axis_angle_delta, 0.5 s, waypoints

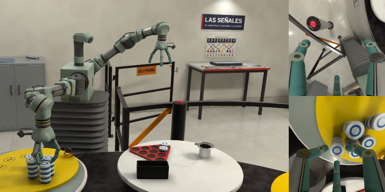R 19 -817 212, 0 0 -100, 38 92 0, 52, tips 0 -34 147, 29 17 147, -30 17 147. L 560 102 500, 0 0 -100, 0 -100 0, 142, tips 0 82 147, 71 -41 147, -71 -41 147. Base. Camera 394 -2067 837, 3 97 -26, 100 -2 4

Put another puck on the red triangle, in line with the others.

right position: 0.1 0.0 -2.6; rotation: -0.63 -0.78 0.00 0.2; gripper: 5.3; thumb: 0.0 0.0 0.0; index: 0.0 0.0 0.0; middle: 0.0 0.0 0.0
left position: 0.0 0.0 0.0; rotation: -0.56 -0.83 -0.04 0.1
base: 0.0 0.0 0.0
